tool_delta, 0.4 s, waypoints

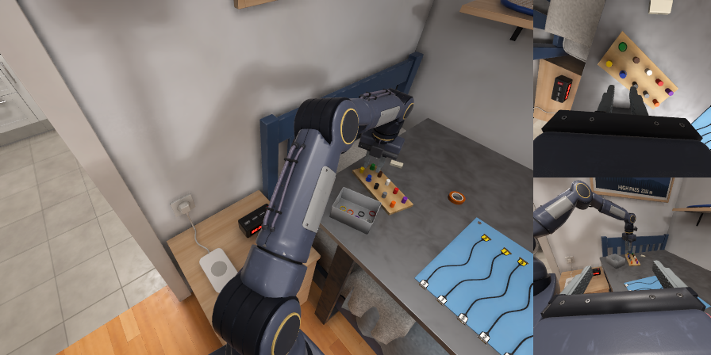R 409 438 32, -24 7 97, 96 -13 25, 110. L 322 605 612, 3 100 4, 84 0 -54, 27. Camera 698, -1 73 68, 100 2 0

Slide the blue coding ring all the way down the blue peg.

R500499499500500500500 L463498451498527500500
